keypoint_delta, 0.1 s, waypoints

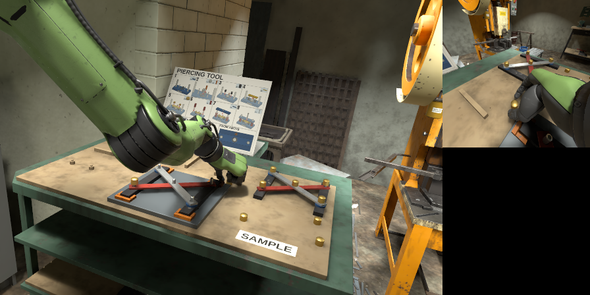R 66 397 851, 1 87 49, 100 0 -1, 17, tips 15 25 124, 15 69 126, 7 44 74, -10 40 66. Base. Camera 427, 3 34 94, 99 -10 0

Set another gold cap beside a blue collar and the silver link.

R500501500505500500496500500t500504500i500495500m500500500r500500500 B500500500
